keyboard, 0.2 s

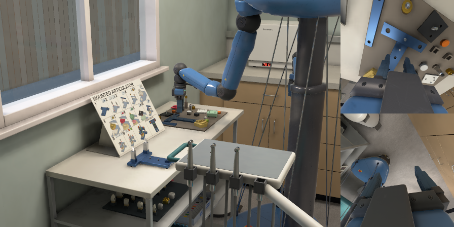R 771 680 2658, 0 100 0, 82 0 57, 94. L 50 692 2368, 0 100 -1, 18 1 98, 40. Base. Camera 1563, 0 29 96, 100 1 0

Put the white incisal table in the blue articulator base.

L> d22 f4 w41 e6
